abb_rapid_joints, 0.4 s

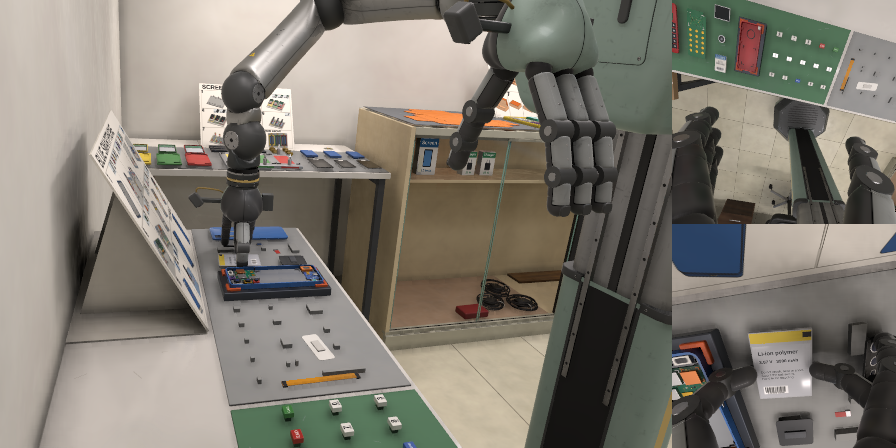R joints 83 61 -121 95 -53 -6 -135, 454 -412 875, 0 0 -100, -22 -97 0, 49, tips 0 -35 131, 23 92 137, 0 32 132, -23 93 137. L joints 137 40 -126 131 -65 24 -95, 408 197 1191, 0 0 -100, 0 -100 0, 126, tips 0 76 145, 23 -74 147, 0 -74 147, -23 -74 147. Torso joints 880. Base. Camera 769 556 1282, -45 -84 -30, -89 44 9
T_ROB_R: MoveAbsJ [83.4,61.2,-121.3,94.6,-53.0,-6.2,-134.7], vmax, fine, tool0;
T_ROB_R: g_MoveTo 48.9;
T_ROB_R: Set_thumb [0.0,-34.9,130.7];
T_ROB_R: Set_index [23.0,92.1,137.2];
T_ROB_R: Set_middle [0.0,31.7,132.1];
T_ROB_R: Set_ring [-23.0,93.0,137.0];
T_ROB_L: MoveAbsJ [137.5,40.3,-126.3,131.4,-65.2,24.3,-95.0], vmax, fine, tool0;
T_ROB_L: g_MoveTo 126.1;
T_ROB_L: Set_thumb [0.0,75.7,144.9];
T_ROB_L: Set_index [23.0,-74.1,146.5];
T_ROB_L: Set_middle [0.0,-74.1,146.5];
T_ROB_L: Set_ring [-23.0,-74.1,146.5];
Set_torso [880.4];
Set_base [0.0,0.0,0.0];

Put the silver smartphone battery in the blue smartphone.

T_ROB_R: MoveAbsJ [84.6,62.1,-120.9,96.0,-54.4,-6.1,-134.4], vmax, fine, tool0;
T_ROB_R: g_MoveTo 34.4;
T_ROB_R: Set_thumb [0.0,-27.9,128.7];
T_ROB_R: Set_index [23.0,85.1,141.2];
T_ROB_R: Set_middle [0.0,23.7,130.1];
T_ROB_R: Set_ring [-23.0,85.4,141.2];
T_ROB_L: MoveAbsJ [137.5,40.3,-126.3,131.4,-65.3,24.3,-95.0], vmax, fine, tool0;
